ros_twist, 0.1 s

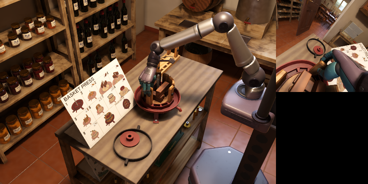R 485 343 163, -7 6 -100, -12 99 7, 9, tips 16 36 123, 23 61 124, 6 59 124, -10 43 56, -22 42 51. Base. Camera -141 1279 1119, 46 -61 -65, -80 -60 0

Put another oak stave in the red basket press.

twist: {linear: {x: -0.001, y: -0.001, z: -0.016}, angular: {x: 0.00, y: 0.00, z: 0.00}}
gripper: {position: 0.000}
thumb: {thumb_x: 0.000, thumb_y: 0.000, thumb_z: 0.000}
index: {index_x: 0.000, index_y: 0.000, index_z: 0.000}
middle: {middle_x: 0.000, middle_y: 0.000, middle_z: 0.000}
ring: {ring_x: 0.000, ring_y: 0.000, ring_z: 0.000}
little: {little_x: 0.000, little_y: 0.000, little_z: 0.000}
cmd_vel: {linear: {x: 0.000, y: 0.000}, angular: {z: 0.00}}
